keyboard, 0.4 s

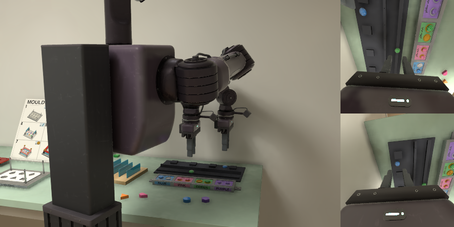R 224 401 1422, 0 100 0, -32 0 -95, 29. L 78 402 1348, 0 100 0, -32 0 -95, 29. Base. Camera 497, 0 18 98, 100 1 0

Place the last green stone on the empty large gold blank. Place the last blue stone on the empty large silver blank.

R> f7 L> f8 s1
